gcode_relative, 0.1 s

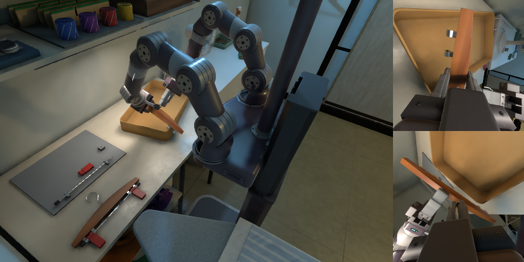R 443 -41 993, 18 69 -70, -50 -55 -67, 8. L 494 2 978, 16 -65 -74, -14 -76 64, 40. Base. Camera -137 708 1678, 33 -66 -67, -85 -51 8

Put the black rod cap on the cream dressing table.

T1 G91 G1 X-0.6 Y0.0 Z0.0 A1.5 B8.6 C-8.8 S0.2
T2 G91 G1 X0.0 Y0.0 Z0.0 A0.0 B0.0 C0.0 S30.8
